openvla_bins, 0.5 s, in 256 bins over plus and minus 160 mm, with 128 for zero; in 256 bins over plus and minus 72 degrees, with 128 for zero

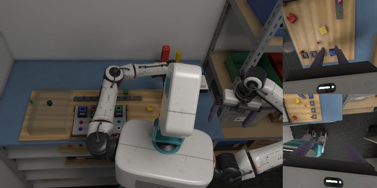R 349 110 990, -6 62 78, 98 17 -5, 128. L 131 34 1387, -7 63 77, -7 -78 63, 44. Base. Camera 2030, 7 -62 -78

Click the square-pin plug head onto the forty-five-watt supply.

128 128 128 128 128 128 255 156 127 139 128 128 128 88 128 128 128
